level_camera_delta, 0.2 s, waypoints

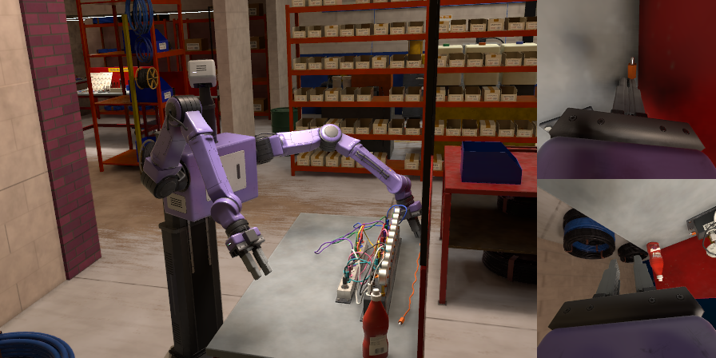R -50 673 1354, 46 73 -50, 74 0 67, 27. L 552 840 1970, 34 91 -22, 77 -41 -49, 2. Base. Camera 859, -1 29 96, 100 5 0

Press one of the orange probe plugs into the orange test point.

R500499501 L502500542503499506504 B500500500
